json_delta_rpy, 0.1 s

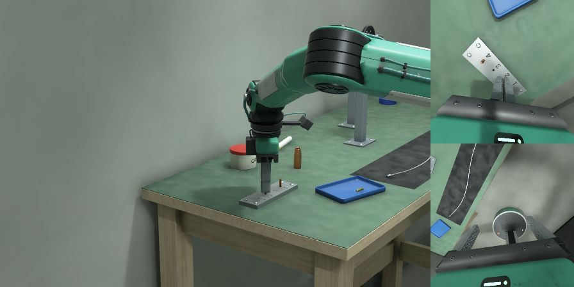R 578 25 311, 0 0 -100, 0 -100 0, 110. L 446 700 30, -1 1 -100, -99 11 1, 5. Camera -1054 969 599, 95 -10 -29, -11 -99 -1

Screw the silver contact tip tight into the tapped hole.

{"left": {"rotation": {"roll": -0.1, "pitch": -0.1, "yaw": -11.2}}}
